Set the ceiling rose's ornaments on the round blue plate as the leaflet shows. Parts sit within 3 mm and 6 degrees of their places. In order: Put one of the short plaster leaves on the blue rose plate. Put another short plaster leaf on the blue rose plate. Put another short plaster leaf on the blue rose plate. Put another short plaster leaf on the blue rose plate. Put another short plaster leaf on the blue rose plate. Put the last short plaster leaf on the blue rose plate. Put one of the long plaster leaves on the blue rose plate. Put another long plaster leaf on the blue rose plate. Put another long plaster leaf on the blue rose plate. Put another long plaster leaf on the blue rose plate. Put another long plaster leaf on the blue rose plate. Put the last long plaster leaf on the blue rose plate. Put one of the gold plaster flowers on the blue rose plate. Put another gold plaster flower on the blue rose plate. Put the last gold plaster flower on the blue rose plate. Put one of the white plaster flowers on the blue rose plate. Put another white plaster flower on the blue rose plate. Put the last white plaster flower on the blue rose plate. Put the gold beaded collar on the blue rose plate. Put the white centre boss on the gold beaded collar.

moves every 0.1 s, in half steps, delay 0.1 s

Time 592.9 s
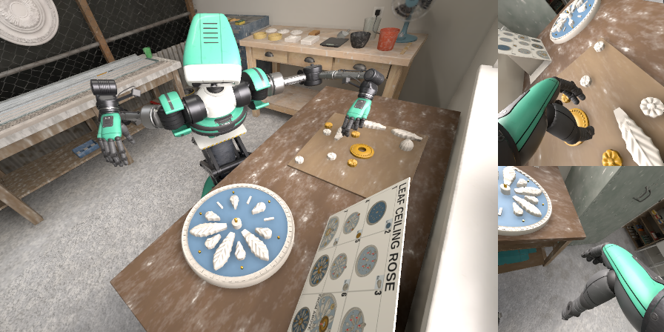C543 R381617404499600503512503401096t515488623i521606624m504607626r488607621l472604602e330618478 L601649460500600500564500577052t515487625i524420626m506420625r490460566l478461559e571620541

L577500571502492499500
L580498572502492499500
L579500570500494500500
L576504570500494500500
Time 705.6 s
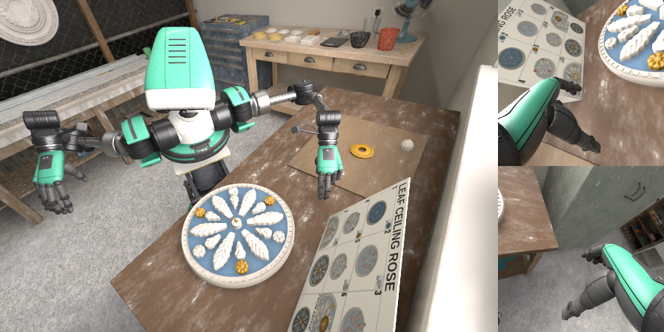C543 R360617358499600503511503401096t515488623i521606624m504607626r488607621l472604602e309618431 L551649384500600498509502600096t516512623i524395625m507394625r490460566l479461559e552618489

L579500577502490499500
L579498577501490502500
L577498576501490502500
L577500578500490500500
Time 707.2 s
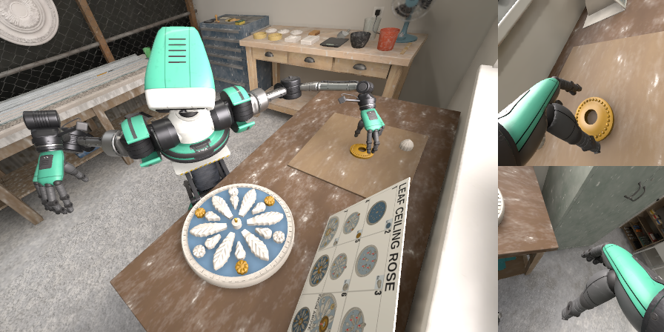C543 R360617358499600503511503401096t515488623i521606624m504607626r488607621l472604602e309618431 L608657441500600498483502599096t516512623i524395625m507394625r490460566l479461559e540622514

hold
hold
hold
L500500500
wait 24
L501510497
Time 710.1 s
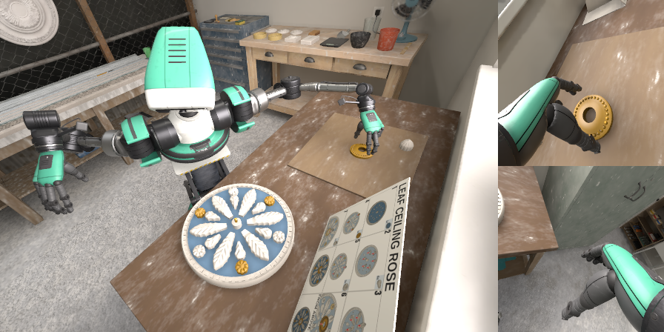C543 R360617358499600503511503401096t515488623i521606624m504607626r488607621l472604602e309618431 L608658441500600498483502599096t516512623i524395625m507394625r490460566l479461559e540622514

L502522496
L502528496
L502526499
L500522500
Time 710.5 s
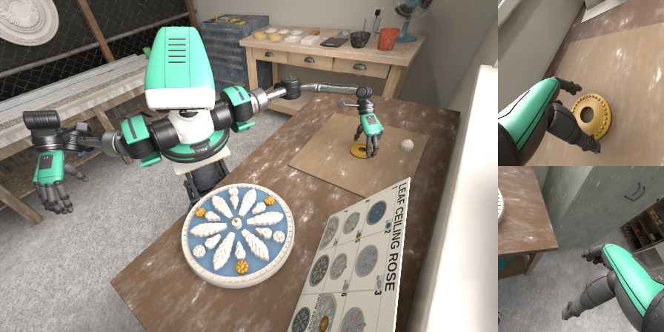C543 R360617358499600503511503401096t515488623i521606624m504607626r488607621l472604602e309618431 L608662441500600498483502599096t516512623i524395625m507394625r490460566l479461559e540622514

L500514500499500498500
L500506500
hold
hold
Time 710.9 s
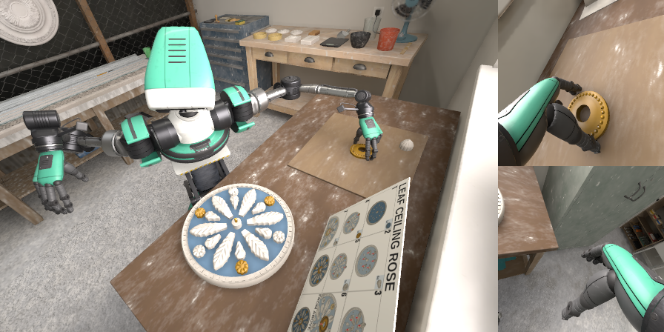C543 R360617358499600503511503401096t515488623i521606624m504607626r488607621l472604602e309618431 L609665441501600497483503599096t516512623i524395625m507394625r490460566l479461559e540622514

Lt499493501i500503501m500503500
Lt499491501i500505501m500509500
Lt500492501i500505501m500505500
Lt500500501i500499499m500505500
Lt500492502i500499500
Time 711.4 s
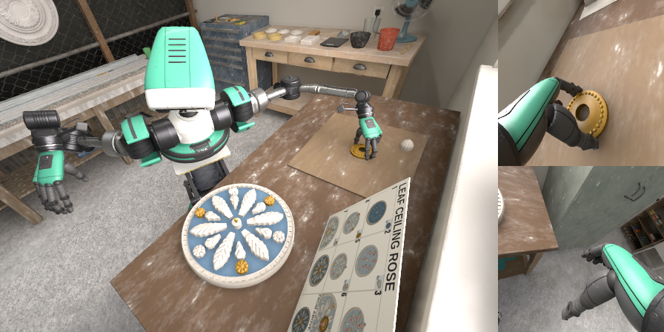C543 R360617358499600503511503401096t515488623i521606624m504607626r488607621l472604602e309618431 L609665440501600497483503599092t515507624i524400626m506400625r490460566l479461559e540622514

Lt501479502i500503501m500508500r500499498l500500498
Lt501467501i499509502m500512500r500500497
Lt501466500i499513503m500515500r500500497l501500497
Lt501470499i499514503m500517500r500500497
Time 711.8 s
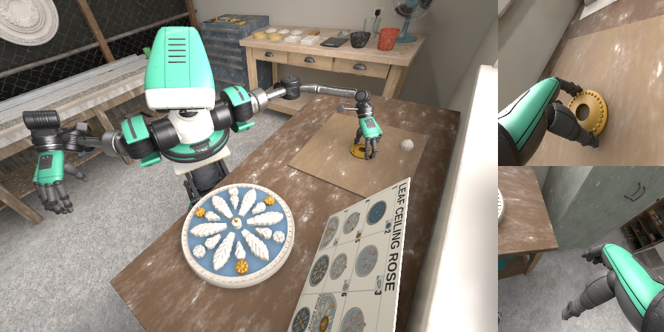C543 R360617358499600503511503401096t515488623i521606624m504607626r488607621l472604602e309618431 L609665441501600498483502599089t515503625i524399626m506400625r490460564l479460558e540622514

Li499515503m500518500r500500497l501499498
Lt500470500r500500497l500500498
Lr500500497l500500498
hold
L498496501i499513503m500517500r500499497l500499498
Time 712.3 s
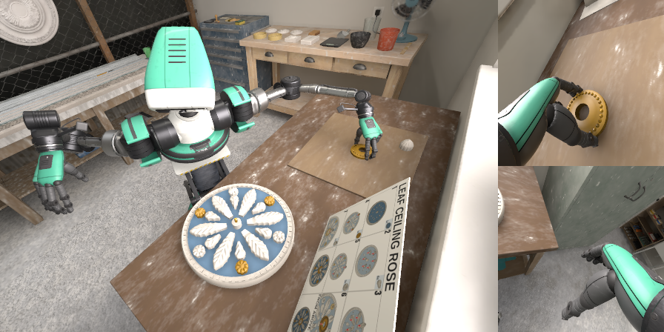C543 R360617358499600503511503401096t515488623i521606624m504607626r488607621l472604602e309618431 L609665440501600497483503599088t515503625i524400626m506400625r490460560l479460554e540622514

L498482501
L499464498
L493444486t502469500i498512502m500516500r500499499l500499499
L480430470
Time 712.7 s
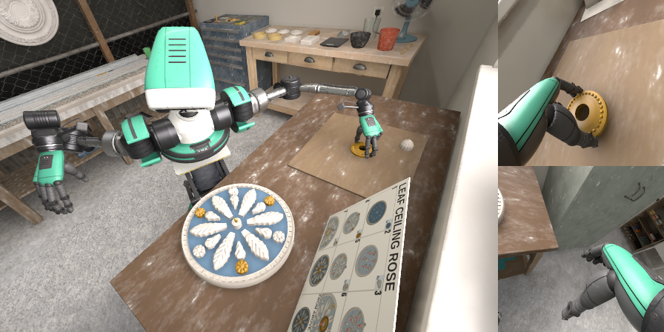C543 R360617358499600503511503401096t515488623i521606624m504607626r488607621l472604602e309618431 L608662440501600497483503599088t514504624i524401626m506401625r490459557l479459552e540622514

L463438445
L448458426t502468500r499499499l500500499
L437480417500502500500
L431494416
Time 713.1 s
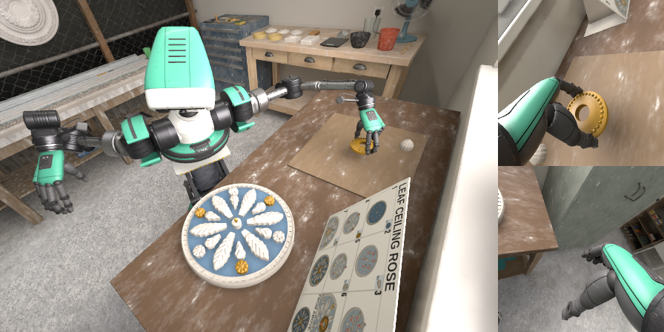C543 R360617358499600503511503401096t515488623i521606624m504607626r488607621l472604602e309618431 L601650430501600498483503599088t514504624i524401626m506402625r490458557l478458551e542621512

L431500419
L428500421
L424498423
L421498423
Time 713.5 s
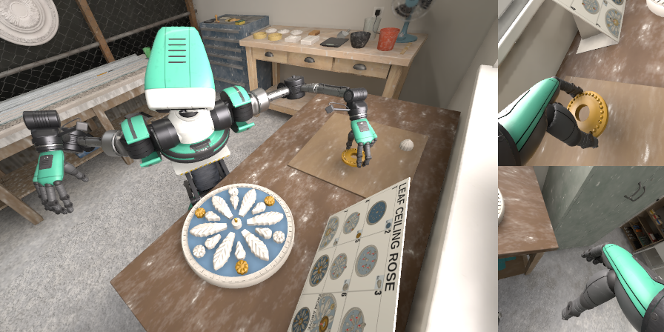C543 R360617358499600503511503401096t515488623i521606624m504607626r488607621l472604602e309618431 L586649412501600498484502599088t514504624i524401626m506402625r490458556l478458551e544620508

L419498427500502500500
L417500430
L415500434
L413498435
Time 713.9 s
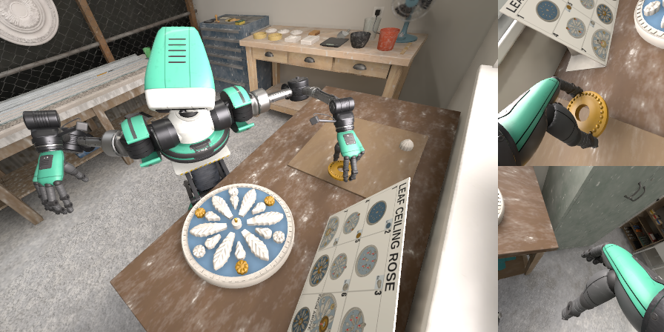C543 R360617358499600503511503401096t515488623i521606624m504607626r488607621l472604602e309618431 L567649394501600498485502599088t514504624i524401626m506402625r490458556l478458551e549619498

L411498439
L408500442e519488449
L407500444
L407496447498502501500
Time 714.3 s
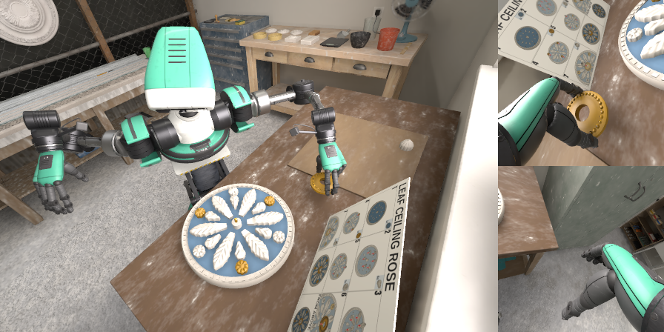C543 R360617358499600503511503401096t515488623i521606624m504607626r488607621l472604602e309617431 L548649381501600498485502599088t514504624i524401626m506402625r490458556l478458551e552617487

L403500449
L403498452
L401500456e502484424
L400498459e497482420
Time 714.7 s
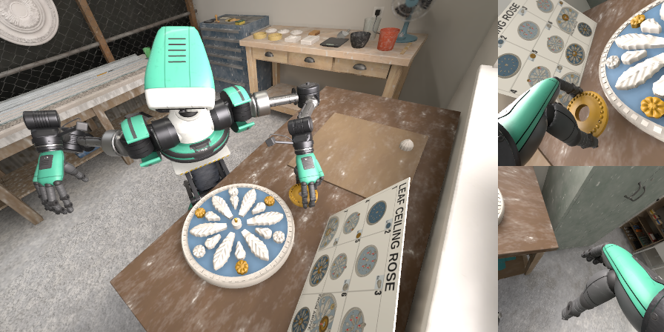C543 R360617358499600503511503401096t515488623i521606624m504607626r488607621l472604602e309617431 L529649371500600498486502599088t514504624i524401626m506402625r490458556l478458551e554616476

L399498462e492484416
L396498464e486482415
L397498468500502500500e481484414
L396496471e474482414
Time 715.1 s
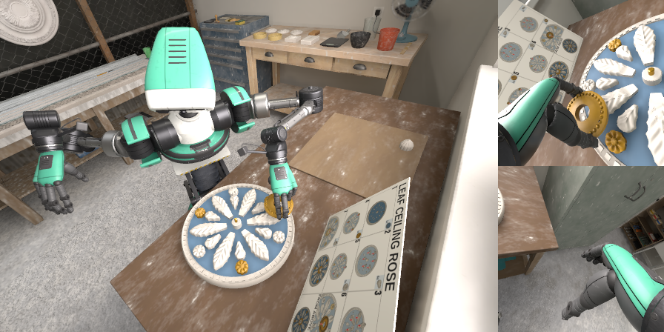C543 R360617358499600503511503401096t515488623i521606624m504607626r488607621l472604602e309618431 L505649362500600498486502599088t514504624i524401626m506402625r490458556l478458551e551611453

L397500475e469482417
L402498479
L418504485
L436506490498502501500
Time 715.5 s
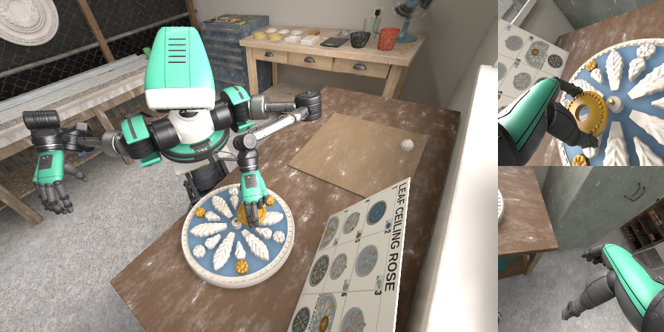C543 R360617358499600503511503401096t515488623i521606624m504607626r488607621l472604602e309617431 L486649357501600498486502599088t514504624i524401626m506402625r490458556l478458551e546608440

L457508493
L473510496
L486508500
hold
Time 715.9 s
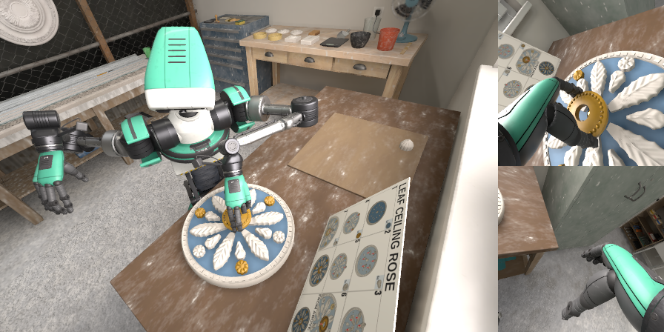C543 R360617358499600503511503401096t515488623i521606624m504607626r488607621l472604602e309618431 L475651355500600498487502599088t514504624i524401626m506402625r490458556l478458551e541608432

hold
hold
L500508500
L499516498
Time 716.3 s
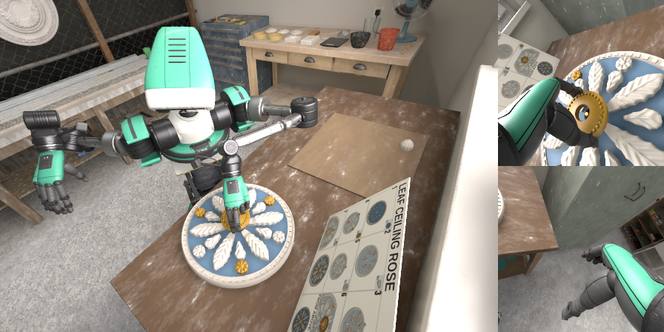C543 R360617358499600503511503401096t515488623i521606624m504607626r488607621l472604602e309618431 L475652355500600498487502599088t514504624i524401626m506402625r490458556l478458551e541609431

L499520498
L500518500
L501516502e501500502
L501516502
